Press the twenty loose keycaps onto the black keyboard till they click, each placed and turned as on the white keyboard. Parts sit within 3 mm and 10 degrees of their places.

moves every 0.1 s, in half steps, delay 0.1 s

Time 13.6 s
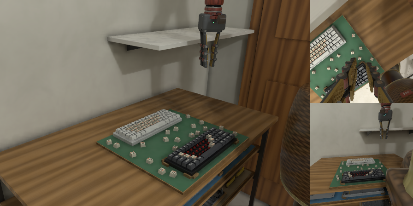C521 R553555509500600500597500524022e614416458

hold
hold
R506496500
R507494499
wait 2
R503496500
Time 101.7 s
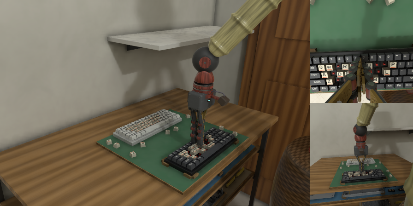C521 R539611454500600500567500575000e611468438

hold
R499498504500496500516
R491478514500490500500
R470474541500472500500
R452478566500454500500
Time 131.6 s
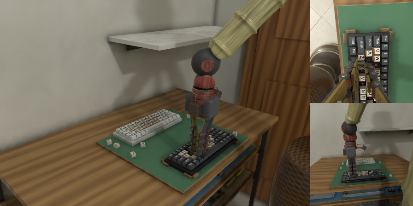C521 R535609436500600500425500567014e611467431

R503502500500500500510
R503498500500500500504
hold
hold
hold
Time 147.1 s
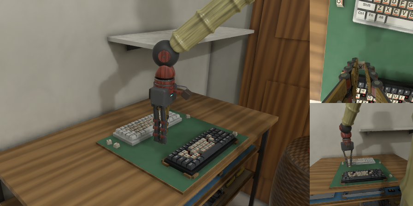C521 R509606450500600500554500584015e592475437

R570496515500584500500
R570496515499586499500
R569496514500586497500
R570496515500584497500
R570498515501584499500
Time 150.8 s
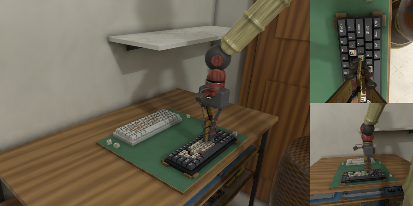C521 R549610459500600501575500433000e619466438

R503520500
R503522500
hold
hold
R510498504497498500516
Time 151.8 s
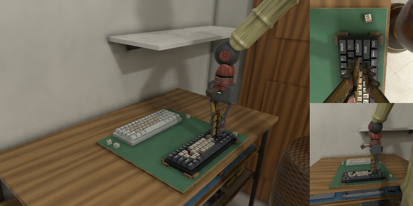C521 R561608468499600500578500437013e626464438

R599504582501486499500
R582510568501490499500
R553520540503494497500
R524524519
R507520504
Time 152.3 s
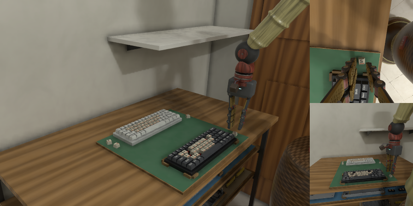C521 R581611484499600499583500444022e635463440

hold
hold
hold
R501502499500498500500
R501510499
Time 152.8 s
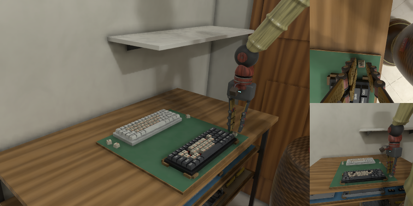C521 R581613484500600500583500444022e633464442

R501512499
R503508500
R503504500
hold
hold
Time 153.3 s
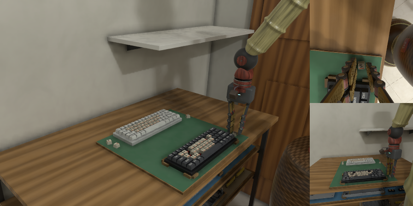C521 R581616484500600500584500445022e631465443

R503498500500500500489
hold
hold
R500496500
hold
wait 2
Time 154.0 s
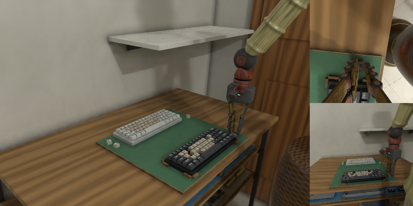C521 R581616484501600500584500445014e631465444

hold
R503480500499498501496
R500462497
R486446483501486501500
R468448464500472500500
R443466444500452500500
R425486431499440499500
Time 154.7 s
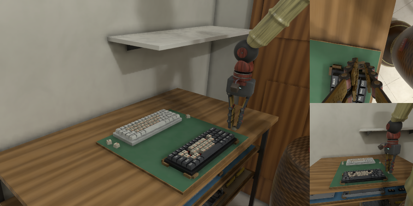C521 R578607481500600501589501454014e636462438

R418498421497432500500
R416498419497430503500
R418498418497430503500
R418498418499432501500
R416498419499432501500
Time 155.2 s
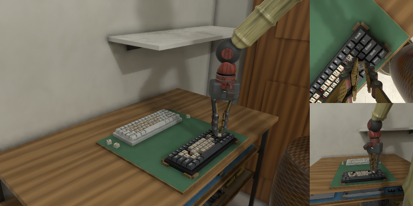C521 R557606462501600501600499509014e627463437

R415498421497430503500
R418498421496430501500
R423500427497436500500
R443506444499452501500
R465510464497470503500
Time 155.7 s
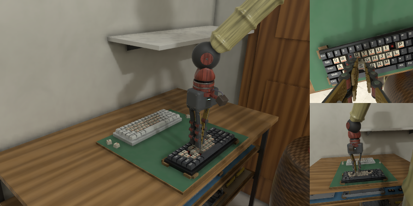C521 R535606442501600501577499564014e612467433

R488508484497486503500
hold
hold
hold
R500502500
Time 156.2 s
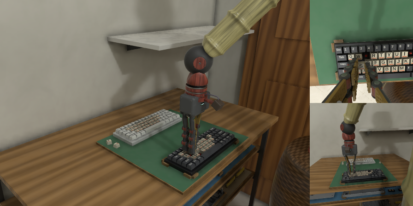C521 R530608437500600500568500574014e608468432

R500506500500498500500
R501508499
R503508500
R503506500
R503502500500500500510
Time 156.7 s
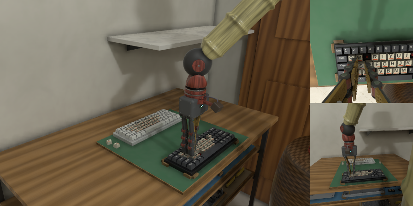C521 R530610437500600500567500574014e607469432

R503498500500500500504
hold
hold
hold
hold
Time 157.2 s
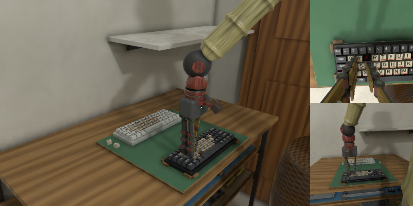C521 R530610437500600500567500574024e607469432

hold
hold
hold
hold
hold
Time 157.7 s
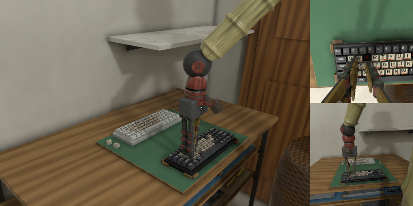C521 R530610437500600500567500574018e606469432

R503494500500500500489
R504492499500500500482
hold
hold
hold
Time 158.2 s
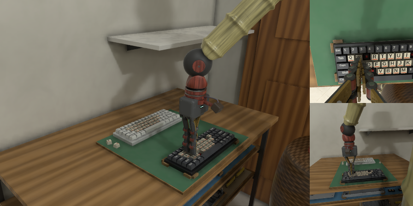C521 R530610437500600500567500574000e607469432

hold
R501502499
R503510500
R503518500
R503520500
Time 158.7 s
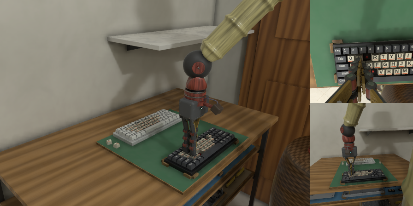C521 R530611437500600500567500574000e606470432

R503520500
hold
hold
R496498504501502499516
R483478508500504500500
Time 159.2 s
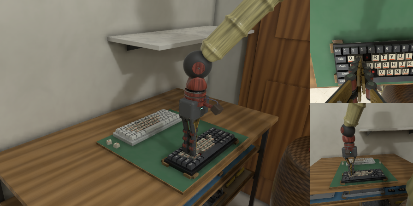C521 R530611437500600500567500574000e605470432

R446474522501510501500
R412478533501514501500
R385490542500518500500
R373496547500522500500
R372496549501522501500
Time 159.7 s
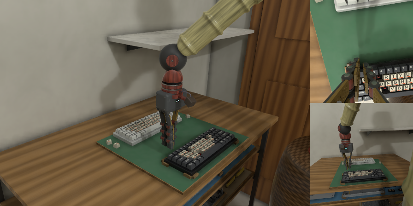C521 R510608445501600500575499566011e595474435

R373494547501522504500
R373494547501522504500
R372496546500522503500
R372502546500522503500
R379510545500520503500
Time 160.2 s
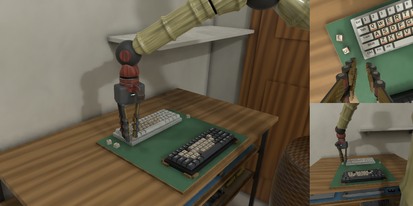C521 R477608457501600500587499550022e572490441

R410520534501516501500
R447526520503510503500
R480516508501504504500
hold
hold
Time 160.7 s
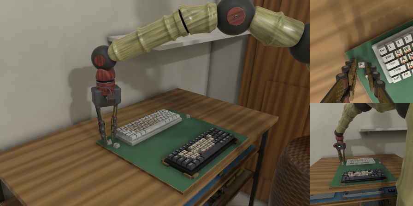C521 R459613464501600500591499541022e557507446

hold
R501504499
R501510499500498500500
R504510499
R503506500
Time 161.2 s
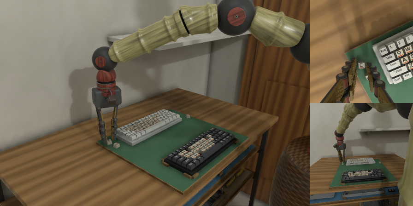C521 R460615464500600500591500542022e557507446

R503500500
R503500500
R504498499500500500489
R504496499
hold
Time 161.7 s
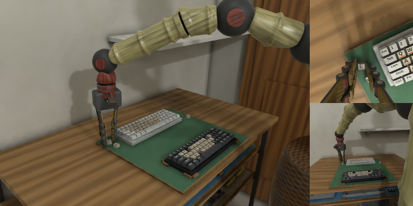C521 R460616464500600500591500542022e557508446

hold
hold
hold
hold
R503496500500500500496
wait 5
R504478499
R513460496501498501500
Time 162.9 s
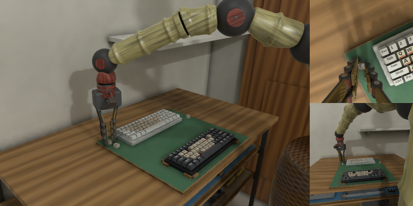C521 R460616464500600500591500542014e557508446

R544444488501492501500
R582446476500486500500
R614462468500482500500
R631482462499480499500
R636498460500478497500
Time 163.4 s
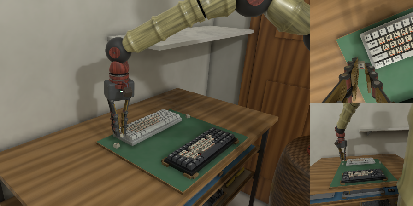C521 R474606460499600501587501550014e570492443

R636498460500478497500
R638498461500478497500
R638496461499478499500
R635496461499478499500
R628500462500480497500
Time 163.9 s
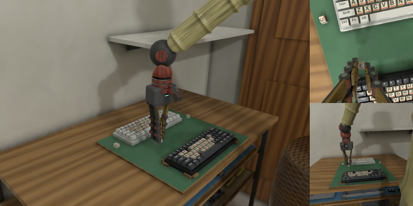C521 R508606449499600501576501565014e594475437

R595506472499486496500
R560512484499490496500
R527510493
hold
hold
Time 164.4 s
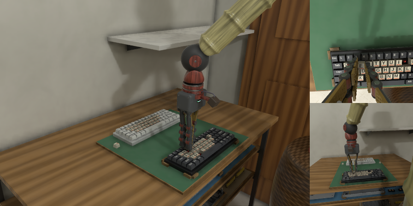C521 R529608443500600500567500574014e607469434

hold
hold
R501500499
R500504500
R500506500
R503506500
